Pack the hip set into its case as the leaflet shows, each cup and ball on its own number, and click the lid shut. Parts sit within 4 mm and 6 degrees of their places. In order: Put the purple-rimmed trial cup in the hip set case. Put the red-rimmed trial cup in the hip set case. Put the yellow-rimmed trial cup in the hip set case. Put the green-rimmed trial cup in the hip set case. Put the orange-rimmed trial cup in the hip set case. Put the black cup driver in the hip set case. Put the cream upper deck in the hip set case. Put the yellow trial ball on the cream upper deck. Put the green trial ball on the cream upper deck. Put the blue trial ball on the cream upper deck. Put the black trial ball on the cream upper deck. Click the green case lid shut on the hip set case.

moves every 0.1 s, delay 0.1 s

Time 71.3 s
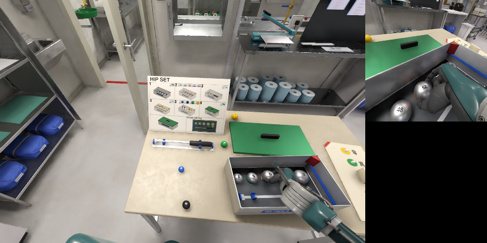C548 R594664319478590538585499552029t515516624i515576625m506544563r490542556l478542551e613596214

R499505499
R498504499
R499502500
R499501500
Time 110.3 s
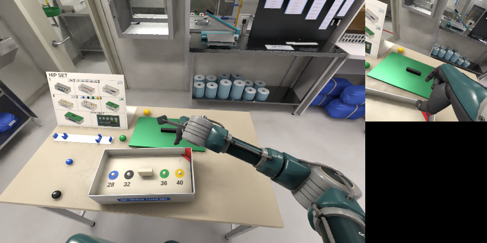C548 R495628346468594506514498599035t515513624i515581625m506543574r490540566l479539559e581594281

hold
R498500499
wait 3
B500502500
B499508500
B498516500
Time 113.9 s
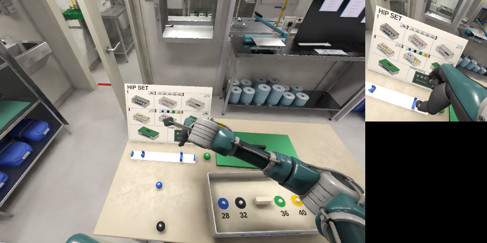C548 R501628344467594507517498599035t515512624i515581625m506543575r490540566l479539559e585594278

R549503493501511503500e532498470
R551504497501513504500e529499468
R552506503501514504500e524500469
R550507509501514503500e519499473
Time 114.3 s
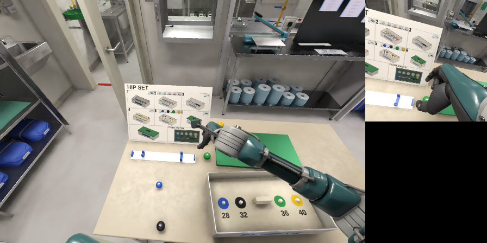C548 R522629342464592514533499594035t515512624i515581625m506543575r490540566l479539559e598594265

R548509516501514503500e513500480
R545510523502515503500e507501488
R539512530502515503500e500503497
R534513537502514503500e493505506
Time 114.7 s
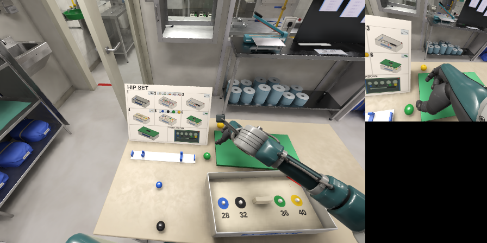C548 R543633351463590524553499585035t515512624i515581625m506543575r490540566l479539559e604595257

R526515541502514503500e486507514
R520516544503515503500e480509520
R513517546503515503500e474510526
R508519547503514503500e468510529
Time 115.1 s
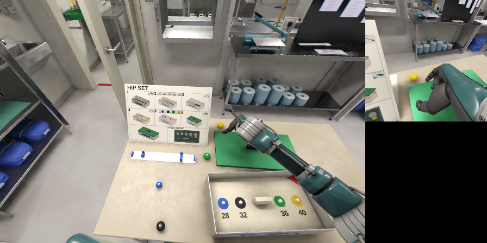C548 R554640369465587534569500572035t515512624i515581625m506543575r490540566l479539559e598597262

R503521546503514502500e463509531
R499523543504513501500e459507531
R496524536503510501500
R495523528502507501500
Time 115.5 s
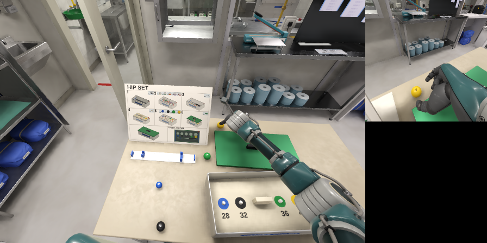C548 R556649388469585543581500558035t515512624i515581625m506543575r490540566l479539559e584601274

R495522518502505500500
R496519510
R497512503
R498504500500500500500
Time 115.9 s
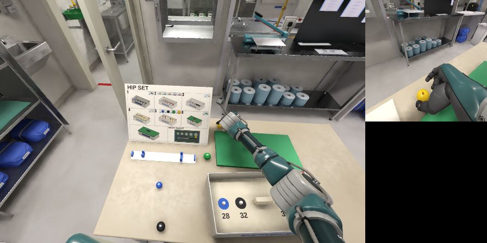C548 R556658396471584547585500553035t515512624i515581625m506543575r490540566l479539559e572602280

hold
hold
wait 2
R499498500
hold
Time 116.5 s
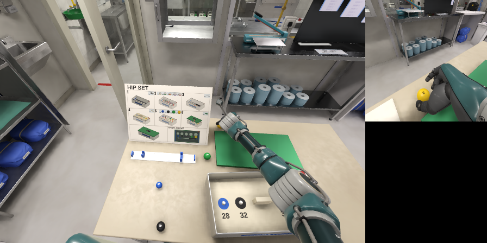C548 R555659396471584546585500553035t515512624i515581625m506543575r490540566l479539559e571603281

hold
hold
R498510499
R498521498
R498524498
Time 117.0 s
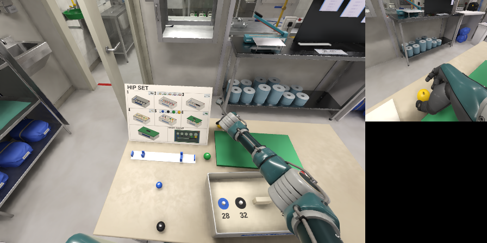C548 R555660396471584546585500553035t515512624i515581625m506543575r490540566l479539559e570603281

R498518499
R499509499
hold
R499499499
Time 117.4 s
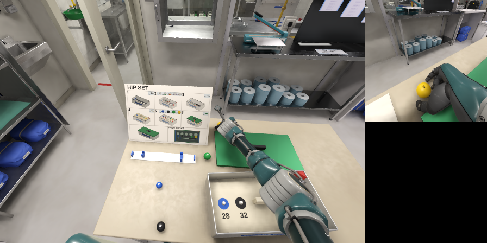C548 R555668396471584546585500553035t515512624i515581625m506543575r490540566l479539559e566605281

hold
Rt499504500i500497500
Rt499506500i500495500
Rt500506500i500495500
Rt500505500i500495500
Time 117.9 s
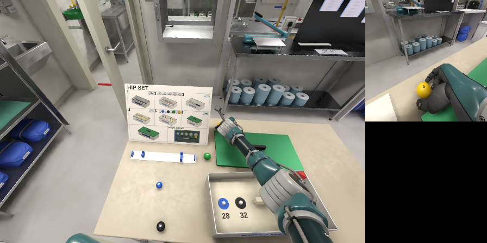C548 R555668396471584546585500553029t515516624i515578625m506543575r490540566l479539559e566605281

Rt500504500i500495500
Rt500504500i500495500
Rt500504500i500496500
Rt500501500i500501500
Rt500505499i500495499m500500499
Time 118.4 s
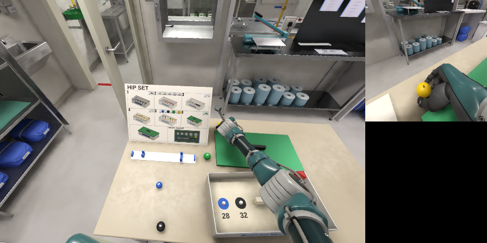C548 R555668396471584546585500553022t515521625i515573625m506543574r490540566l479539559e566605281

Rt501510498i501490498m500500497r500500497l500501498
Rt501514497i502485497l501500497
R499498499m500500497r500500497
R499495499t501514497i502485497m500500497r500500497l501500497
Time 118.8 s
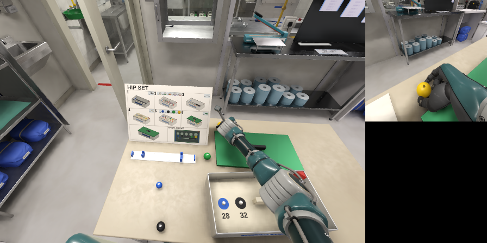C548 R555668396471584546585500553020t515523624i515571625m506544572r490540563l479539557e566605281

R499486498500501500500m500500497r500500497
R501476495500502500500m500500497l500500498e515494497
R505468487500504500500m500500497r500500497l500500498e526495491
R510465477500506500500e532498484
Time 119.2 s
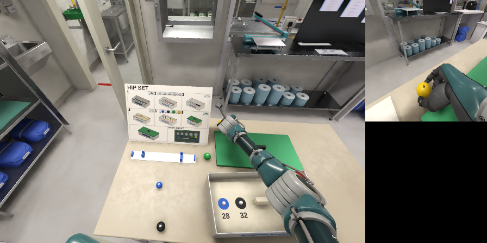C548 R556661394472584547586500551020t515522624i515571625m506544568r490540560l479539554e570604280

R514468466500510500500m500500497r500501497l500501498e532502478
R518472460500513500500e530503475
R520476456500514500500i501486497m500500497e527504474
R520480454499514500500t502514497m500501498r499501499l500501499e524503474
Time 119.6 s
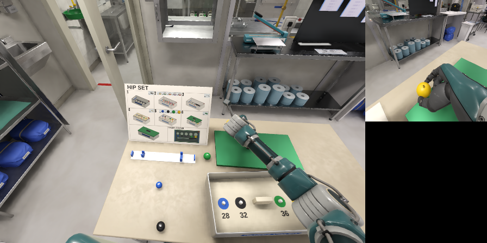C548 R563648380479583551593500538020t515522624i515571625m506544565r490541557l479540552e583604271

R521484454499515500500e522503474
R522486453500515500500e520503473
R522489453500515500500m500501499r500501499l500501499e518503472
R522490452500515500500e517501473
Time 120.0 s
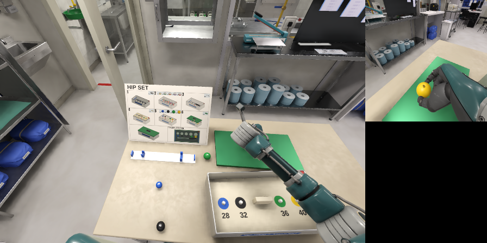C548 R573641361490583554599500517020t515523624i515571625m506545563r490542557l478541551e593606260

R522491452499515499500
R522492452499515499500
R522494452500515500500
R522495452500515500500
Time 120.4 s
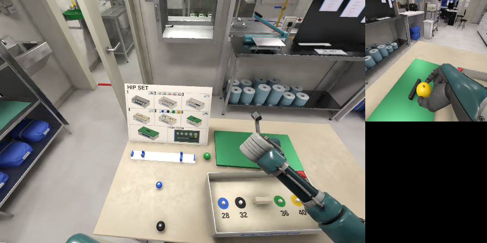C548 R584637338504583555600500493021t515523624i515571625m506545562r490542556l478542551e601606245

R522496452499515500500e514495470
R522497452499515500500e514493470
R523499452499515500500e513493468
R523501452500515500500e511493467
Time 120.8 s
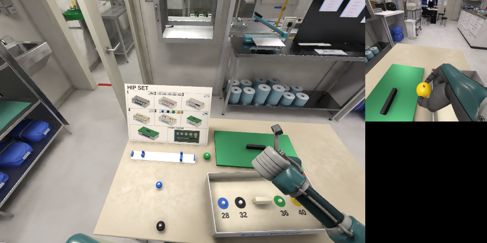C548 R593636321514584553597500475021t515523624i515571625m506545562r490542556l478542551e606605235

R522502453500514500500e511491466
R521503456500512500500e510488466
R518506461499509499500e509487468
R515508467499506499500t500514497r500501500e508486472
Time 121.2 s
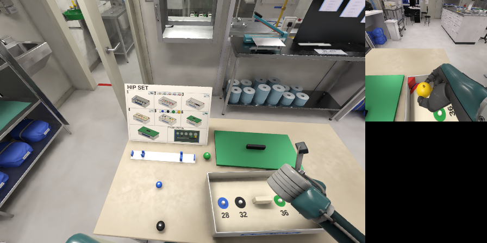C548 R603637302523583550590501457021t515523624i515571625m506545562r490542556l478542551e610601221

R510512477500504500500e506489478
R505514486500502500500
R501510493
hold
